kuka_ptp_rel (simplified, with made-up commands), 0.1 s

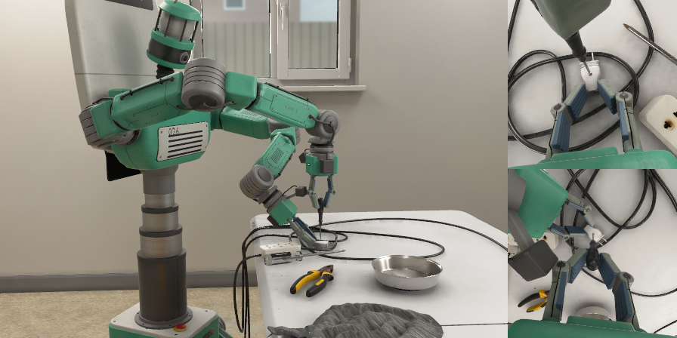R joints 109 11 58 74 -63 -70 -77, 587 -96 860, -1 0 -100, 76 64 0, 16. L joints 85 -12 69 76 46 82 -68, 559 -97 758, 68 14 -72, 20 -98 0, 17. Torso joints 225. Base. Camera 1001 -1444 1168, -41 90 -15, 91 41 -1

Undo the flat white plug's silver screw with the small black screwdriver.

R: PTP_REL {A1 1.03, A2 -0.57, A3 -1.79, A4 0.18, A5 1.81, A6 1.15, A7 10.95}
R: GRIP(7.7)
L: GRIP(9.8)
